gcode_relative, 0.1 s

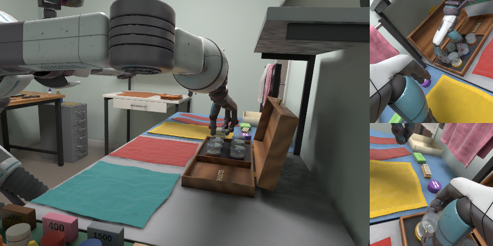R 754 159 855, -11 13 -99, 76 65 0, 42, tips 21 25 153, 30 89 155, 6 87 154. L 679 376 966, 0 0 -100, -77 64 0, 119, tips 22 14 152, 30 -130 154, 6 -130 154. Camera 648 -844 1096, -3 98 -22, 100 5 6

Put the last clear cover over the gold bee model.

T1 G91 G1 X-0.3 Y1.3 Z-1.1 A0.0 B0.0 C0.0 S27.8
T2 G91 G1 X-0.1 Y0.1 Z0.0
